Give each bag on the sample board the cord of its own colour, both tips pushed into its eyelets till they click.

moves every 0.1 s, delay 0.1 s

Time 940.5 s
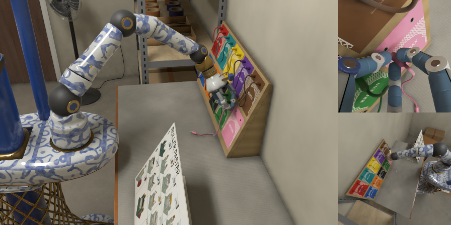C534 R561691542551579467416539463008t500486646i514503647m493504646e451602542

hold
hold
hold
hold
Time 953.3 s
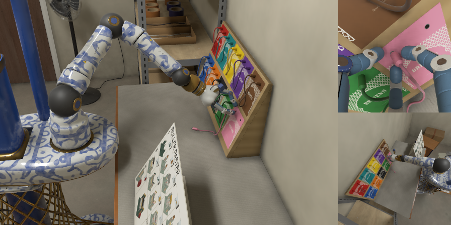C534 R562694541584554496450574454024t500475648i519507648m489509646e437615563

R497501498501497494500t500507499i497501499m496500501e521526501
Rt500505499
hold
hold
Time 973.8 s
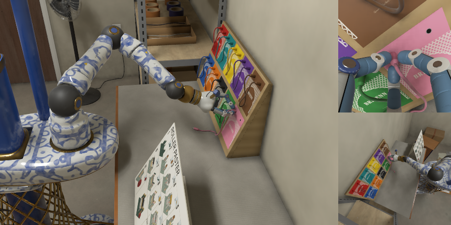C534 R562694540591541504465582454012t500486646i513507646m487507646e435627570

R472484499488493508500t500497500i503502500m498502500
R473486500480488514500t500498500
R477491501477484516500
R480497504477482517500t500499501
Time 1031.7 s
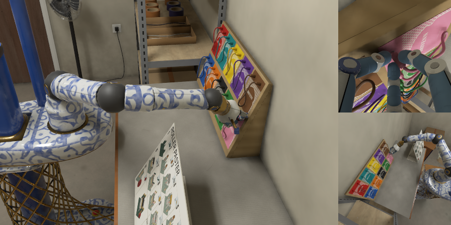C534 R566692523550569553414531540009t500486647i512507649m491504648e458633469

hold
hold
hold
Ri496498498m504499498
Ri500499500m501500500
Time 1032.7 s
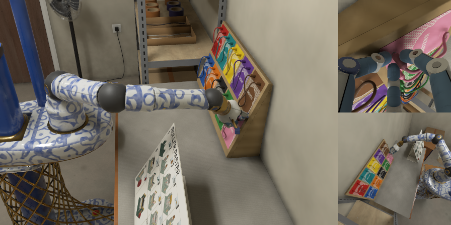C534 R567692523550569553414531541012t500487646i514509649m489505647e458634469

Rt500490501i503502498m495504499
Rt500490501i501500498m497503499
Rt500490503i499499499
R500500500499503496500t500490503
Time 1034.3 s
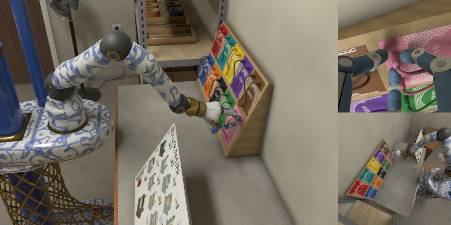C534 R564693525588542520455565562020t500482647i515509647m485509646e459604497

Rt500505500i495497500m504497500
Rt500501499i498499499m501499499
Rt500503498i494497496m505497497
Rt500507496i489494493m511494494
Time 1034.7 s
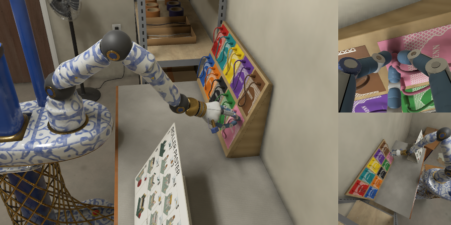C534 R564693524588542520455565562011t500487647i512506647m487507647e459604497

Rt500512494i483491489m517491490
Rm517492490
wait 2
R500500500
R501500500
R503501501
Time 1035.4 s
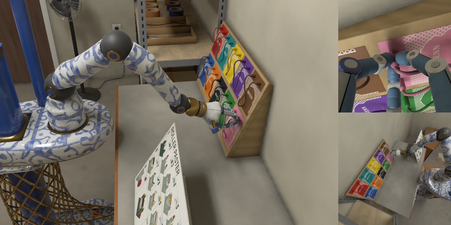C534 R564694524588542520455565562006t500490645i510504645m489505646e459604497

R504501501
R505502501
R506502501
R507502501
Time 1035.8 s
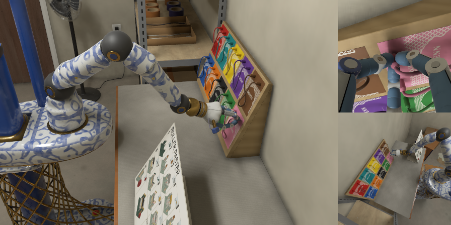C534 R565694525588542520455565562006t500490644i510504645m489505645e460605497

R507503501
hold
hold
R500500500
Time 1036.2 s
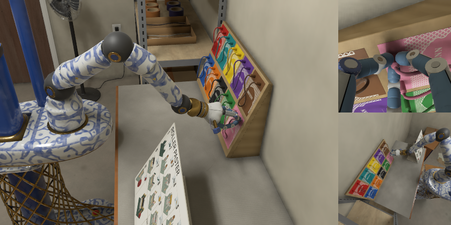C534 R566694525588542520455565562006t500490644i510504645m489505645e461605497

R497498500
R497498500499500500500i483494490
hold
hold
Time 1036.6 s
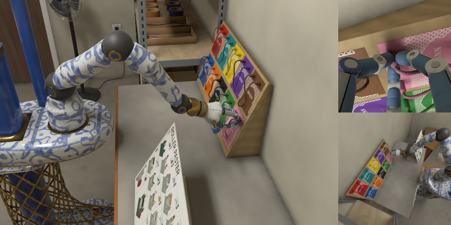C534 R566694525588542520455565561006t500490645i510505645m489505646e460605498

R499499500t500504498i491496496m509496496
R500499500t500499500i500499500m501500500
Ri501500500m499500500
R499499500t500498500i501501500m499501500
R497498500t500498500i501501499m499501499
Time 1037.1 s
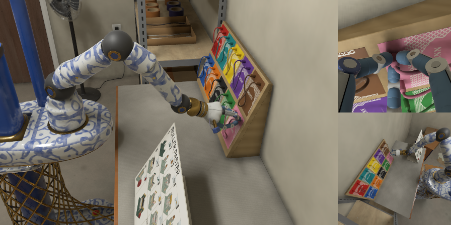C534 R565694525588542520455565561009t500488645i511505646m488506646e460605498

R494497499t500497500i502501499m498501499
R487492496t500491501i509506500m493505500
R478487494t500485501i513509501m488508501
R469481492503501502500t500487501
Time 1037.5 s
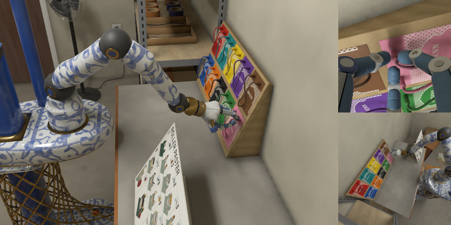C534 R562692524588542520455565561017t500484645i514507645m485508646e458602498

R465475491507503504500e465472494
R471470492514508508500i503502500m497502500e462472496
R479468495521512512500t500499500e462475498
R485469498523514513500t500499500e465480499
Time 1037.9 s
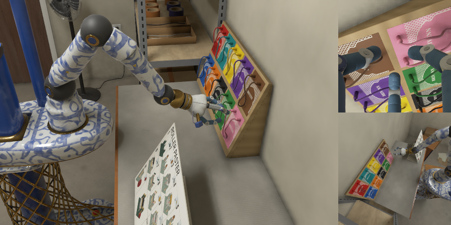C534 R549681520587546519456555571042t500471646i525515647m475514647e444590496

R489470499524516513500
R491471499524517514500
R492471499523517514500
R491471499522518513500
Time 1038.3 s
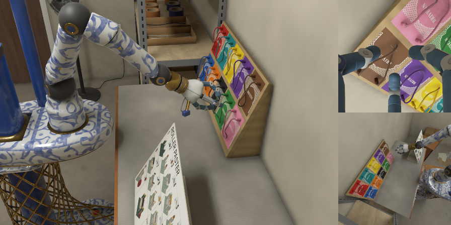C534 R543669519581556517469517594043t500470646i526515646m474515647e430582497

R491471499522519512500
R492471499521519512500
R492471499521520513500
R491471500520521513500
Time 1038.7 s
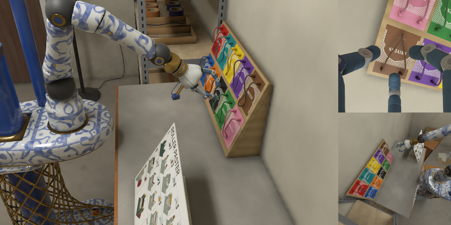C534 R538656518574566515497481598044t500470646i526515646m474515647e420577502

R491472500519521512500
R493476499516518509500
R495482499511513507500
R498490500506507504500
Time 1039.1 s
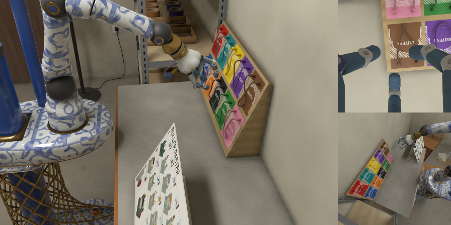C534 R534645518566574513531458585044t500470646i526515646m474515647e415574511

R500497500
hold
hold
hold
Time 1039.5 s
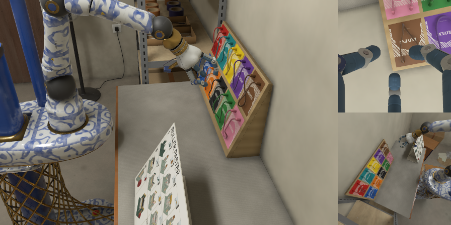C534 R533643518564576513538455581044t500470646i526515646m474515647e415574512

B495496500
B487488500
B480481500
B475476500
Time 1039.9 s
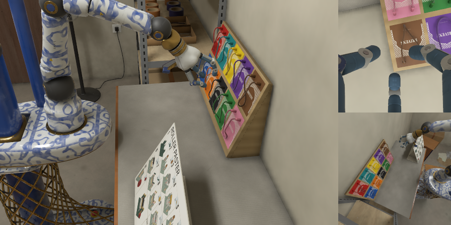C534 R531643516564576513538455581044t500470646i526515646m474515647e413574510

B473474500
B475476500
B479480500
B486487500
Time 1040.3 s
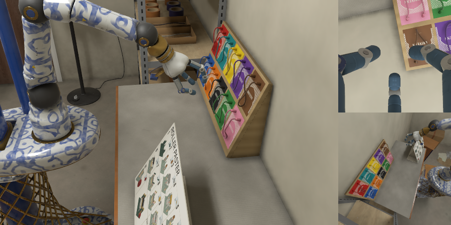C534 R521642503564576513538455581044t500470646i526515646m474515647e403574498

hold
hold
hold
hold
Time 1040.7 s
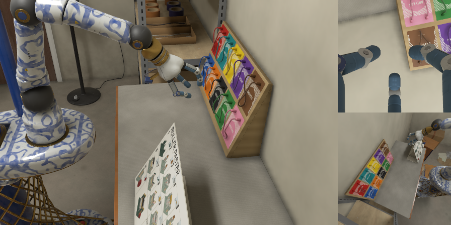C534 R518643500564576513538455581044t500470646i526515646m474515647e400574494

hold
hold
R498502489505507503500
R494503476510514507500
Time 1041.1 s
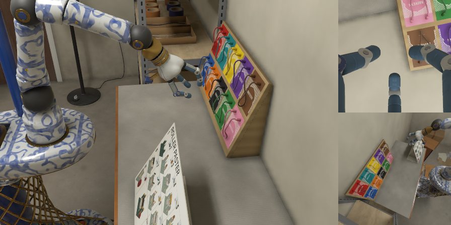C534 R518643500564576513538455581044t500470646i526515646m474515647e400574494

R492504467513520510500
R491505462515524511500
R491506460515525511500
R491506460515526511500
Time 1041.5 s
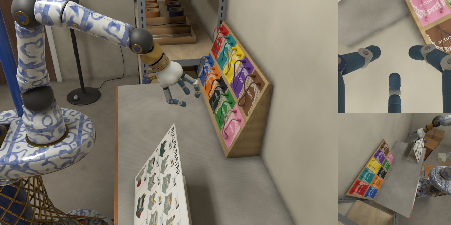C534 R515644486556582511565448556044t500470646i526515646m474515647e401575491

R492506460514527511500
R491506460513528511500
R491506460511528511500
R491505460510528511500
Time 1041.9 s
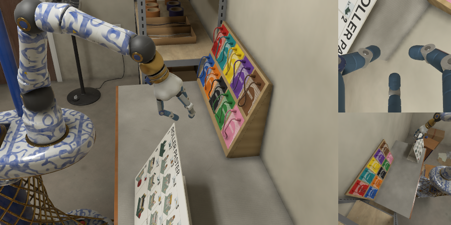C534 R511647468546589509588454512044t500470646i526515646m474515647e405577485

R491506460510529510500
R491506460509529510500
R491506461508529510500
R492508462507530510500
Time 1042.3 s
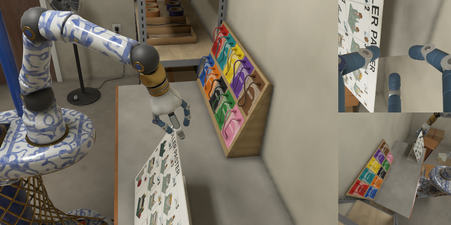C534 R506650450533594506589470466044t500470646i526515646m474515647e411581478

R494513469506530509500
R496519477504528508500
R497521488503523507500
R499518497502516505500e508506496
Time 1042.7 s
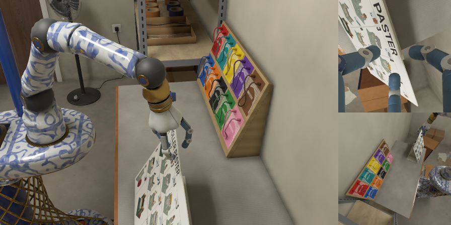C534 R503656435521598503568487427044t500470646i526515646m474515647e419587473

R500510500500508502500e503503498
Re500501500
R500500501
R500500500500500500500
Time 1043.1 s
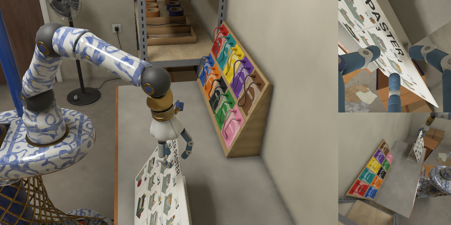C534 R503661435517598501556491418044t500470646i526515646m474515647e421589472

R500502500
R501512500
R502521499
R502522499
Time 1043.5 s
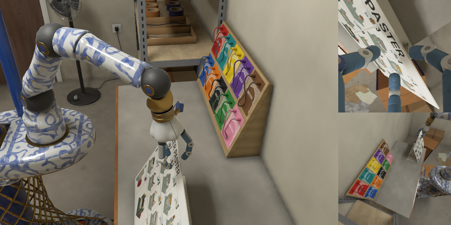C534 R503664435517598501556491418044t500470646i526515646m474515647e421589472

R502520500
R503518500500500500500
R503517500
R502510500
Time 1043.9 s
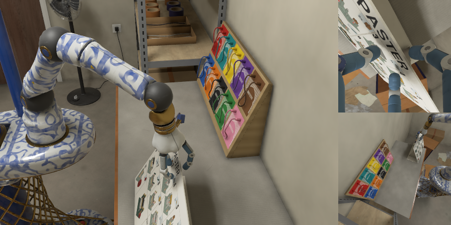C534 R504673434517599502556492418044t500470646i526515646m474515647e424591470

hold
R500500501
hold
R500500500t500502500i498499500m503499500
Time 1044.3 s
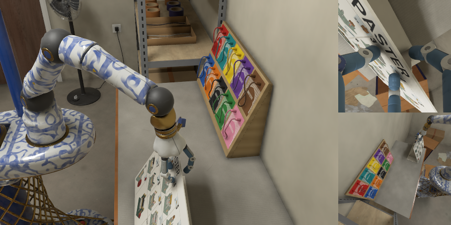C534 R505676435517599502556492418044t500470646i526515646m474515647e424592470

Rt500504500i496498500m504498500
Rt500504500m505498500
Rt500504500i496497500m505498500
Rt500504500i496497500m505498500
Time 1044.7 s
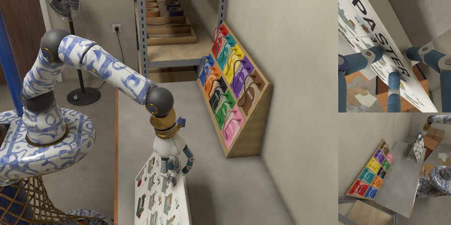C534 R505676434517599501556492418037t500474646i522513646m476513647e424592470

Rt500504500i496497500m505498499
Rt500504500i496498500m506498499
Rt500504500i496498500m506498499
Rt500504500i496498500m505498500
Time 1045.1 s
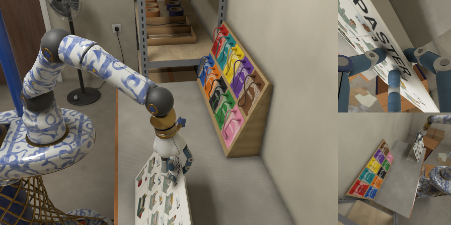C534 R505676434517599502556492418027t500479646i518510647m480511647e424592470

Rt500504500i496498500m504498500
Rt500504500i496498500m505498500
Rt500504500i496498500m505498500
Rt500504500i496497500m505498500
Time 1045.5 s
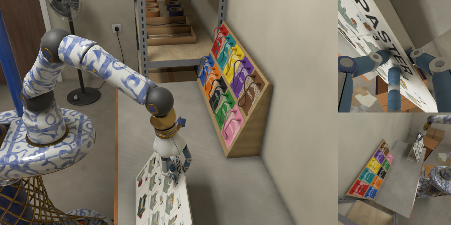C534 R505676434517599502556492418018t500484646i514508647m484508647e424592470

Rt500505500i500500499m506497499
Rt500505500i500500499m507497499
Rt500506500m507497499
Rt500506499m506498499
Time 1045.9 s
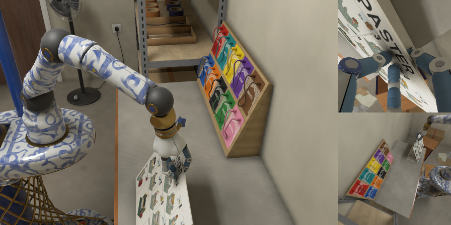C534 R505675435517599502556492418013t500488647i515509647m488506647e424592470

Rt500506499m506498499
Rt500506499m506498499
Rt500503498i494496497m505498497
Rt500510494i485491492m513493491
Rt500516489i476486485m521489484
Rt500518489i474485483m523488483
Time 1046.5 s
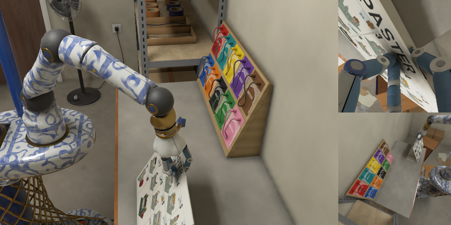C534 R505676435517599502556492418004t500494646i515509647m494502645e424592470

Rt500515491i478487485m519490486
Rt500511494i482489489m516492490
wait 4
R500500499
hold
hold
R496497499
R491495499
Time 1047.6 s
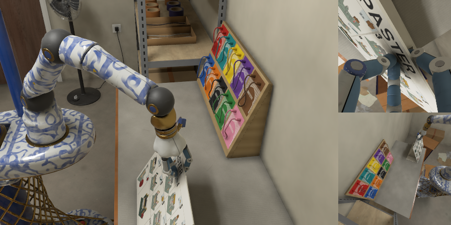C534 R505676434517599502556492418004t500494645i515508647m494502645e425592469

R486492499
R482491499
R478490498500500499500
R475490498
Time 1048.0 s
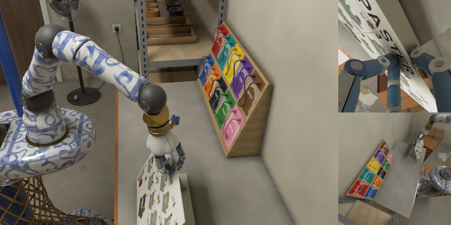C534 R499673434517599501556491418003t500494645i514508647m494502645e420589471

R474490498
R474491498
R474493498t500513492i482490488m518491487
R474493498t500515491i480489487m520490485
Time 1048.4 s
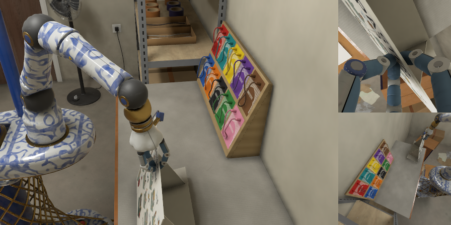C534 R488669433518598501556491418002t500494646i512507646m494502646e412583475

R478493499t500517489i479488485m522489483
R483493499
R489490499
R493487499
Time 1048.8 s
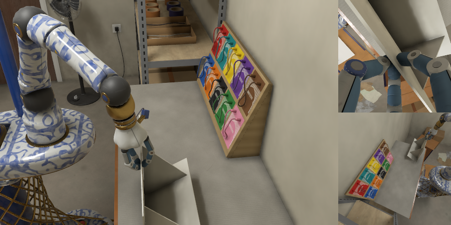C534 R478666432518598501556491418000t500494645i510506644m494503645e405579479

R497485500
R499485502
R498491510
R497496519
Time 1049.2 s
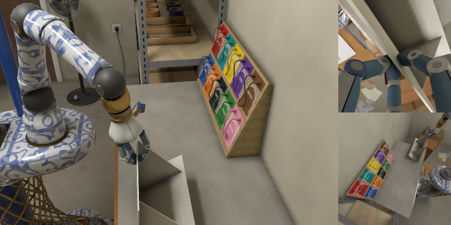C534 R476660432517598501556491418000t500494645i510506645m494503645e404578481

R495498528
R494499533500499500500
R493499535
R494499535
